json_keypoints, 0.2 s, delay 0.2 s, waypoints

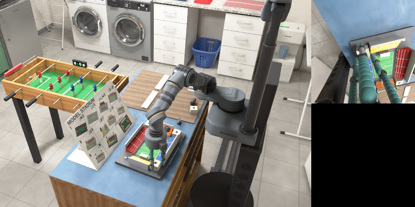R 317 452 70, 0 0 -100, 89 46 0, 49. Base. Camera -68 1370 1173, 31 -74 -60, -92 -39 1
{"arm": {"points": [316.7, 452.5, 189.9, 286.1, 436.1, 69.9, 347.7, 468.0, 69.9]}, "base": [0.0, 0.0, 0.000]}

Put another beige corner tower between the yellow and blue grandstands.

{"arm": {"points": [315.7, 452.7, 179.3, 289.4, 438.6, 59.3, 342.5, 466.2, 59.3]}, "base": [0.1, -0.6, 0.000]}
